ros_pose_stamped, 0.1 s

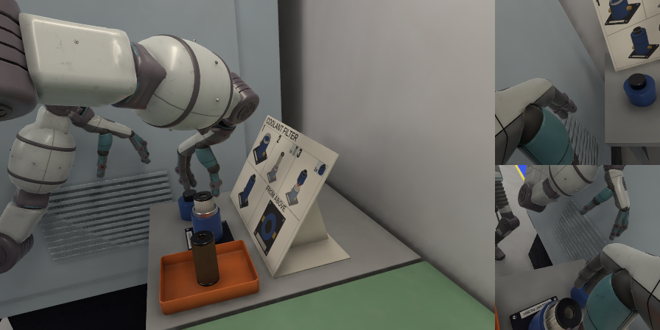R 715 -384 155, 1 0 -100, -19 98 0, 71, tips 22 13 153, 30 104 155, 6 104 155. L 642 -74 161, 0 0 -100, -100 0 0, 119, tips 21 14 152, 30 -130 154, 6 -130 154. Base. Camera 332 -1001 481, 62 70 -36, 73 -68 -7
right_pose: {position: {x: 0.7145, y: -0.3840, z: 0.1547}, orientation: {x: -0.093, y: 0.996, z: 0.001, w: 0.003}}
right_gripper: {position: 0.0706}
right_thumb: {thumb_x: 0.0215, thumb_y: 0.0127, thumb_z: 0.1534}
right_index: {index_x: 0.0300, index_y: 0.1039, index_z: 0.1549}
right_middle: {middle_x: 0.0061, middle_y: 0.1035, middle_z: 0.1547}
left_pose: {position: {x: 0.6420, y: -0.0737, z: 0.1614}, orientation: {x: -0.707, y: 0.707, z: -0.001, w: 0.001}}
left_gripper: {position: 0.1190}
left_thumb: {thumb_x: 0.0214, thumb_y: 0.0135, thumb_z: 0.1519}
left_index: {index_x: 0.0299, index_y: -0.1296, index_z: 0.1536}
left_middle: {middle_x: 0.0058, middle_y: -0.1301, middle_z: 0.1545}
base: {forward: 0.0000, left: 0.0000, turn_left: 0.000}

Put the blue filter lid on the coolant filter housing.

right_pose: {position: {x: 0.7249, y: -0.3474, z: 0.1707}, orientation: {x: -0.158, y: 0.987, z: -0.003, w: 0.001}}
right_gripper: {position: 0.0899}
right_thumb: {thumb_x: 0.0215, thumb_y: 0.0017, thumb_z: 0.1534}
right_index: {index_x: 0.0300, index_y: 0.1149, index_z: 0.1549}
right_middle: {middle_x: 0.0061, middle_y: 0.1135, middle_z: 0.1547}
left_pose: {position: {x: 0.6426, y: -0.0733, z: 0.1609}, orientation: {x: -0.707, y: 0.707, z: -0.001, w: 0.001}}
base: {forward: 0.0001, left: -0.0001, turn_left: 0.000}
